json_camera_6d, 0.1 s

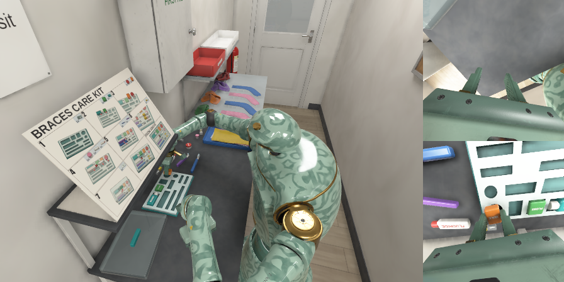R -232 154 1188, -13 78 61, -12 60 -79, 30. L -42 362 788, 1 79 62, 85 -34 41, 50. Base. Camera 887, 0 -80 -60
{"right": {"position": [-0.232, 0.154, 1.188], "rotation": [0.984, 0.180, -0.013, -0.120, 0.596, -0.794], "gripper": 0.030}, "left": {"position": [-0.042, 0.362, 0.788], "rotation": [-0.535, -0.515, 0.670, 0.845, -0.338, 0.415], "gripper": 0.050}, "base": [0.000, 0.000, 0.000]}

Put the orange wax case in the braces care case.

{"right": {"position": [-0.240, 0.174, 1.166], "rotation": [0.971, 0.227, -0.077, -0.200, 0.592, -0.781], "gripper": 0.027}, "left": {"position": [-0.042, 0.362, 0.788], "rotation": [-0.535, -0.515, 0.670, 0.845, -0.338, 0.414], "gripper": 0.050}, "base": [0.000, 0.000, 0.000]}
